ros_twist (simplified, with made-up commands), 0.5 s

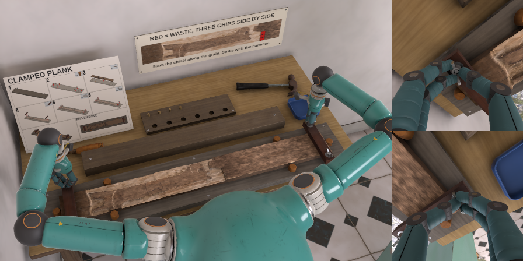R 463 -463 64, -2 -1 -100, 83 -56 -1, 0, tips 0 -4 142, 12 5 145, -12 13 147. L 467 467 59, -2 1 -100, -65 -76 1, 2, tips 0 10 145, 12 -13 147, -12 -6 145. Base. Camera -489 307 1376, 61 -20 -77, -30 -95 0

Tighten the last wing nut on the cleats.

right_twist: {linear: {x: 0.000, y: 0.000, z: 0.001}, angular: {x: -0.01, y: -0.01, z: -1.02}}
right_gripper: {position: 0.000}
right_thumb: {thumb_x: 0.000, thumb_y: 0.000, thumb_z: 0.000}
right_index: {index_x: 0.000, index_y: 0.003, index_z: 0.001}
right_middle: {middle_x: 0.000, middle_y: -0.002, middle_z: -0.002}
left_twist: {linear: {x: 0.000, y: 0.000, z: 0.000}, angular: {x: -0.02, y: 0.01, z: -1.02}}
left_gripper: {position: 0.000}
left_thumb: {thumb_x: 0.000, thumb_y: 0.000, thumb_z: 0.002}
left_index: {index_x: 0.000, index_y: 0.000, index_z: 0.000}
left_middle: {middle_x: 0.000, middle_y: -0.002, middle_z: 0.003}
cmd_vel: {linear: {x: 0.000, y: 0.000}, angular: {z: 0.000}}
